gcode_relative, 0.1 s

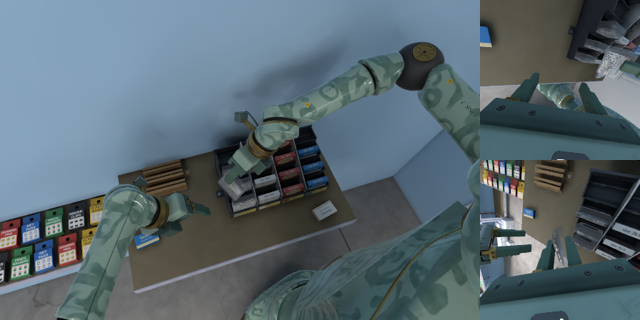R 441 88 180, 10 48 -87, 28 -85 -44, 21. L 407 228 148, -11 -49 -87, -17 -85 50, 78. Base. Camera 157 265 869, 40 -28 -87, -53 -85 3

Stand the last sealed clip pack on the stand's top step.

T1 G91 G1 X14.5 Y-5.9 Z1.3 A-5.2 B-1.7 C9.0 S17.6
T2 G91 G1 X12.2 Y24.3 Z-16.5 A5.6 B-1.1 C0.9 S78.4
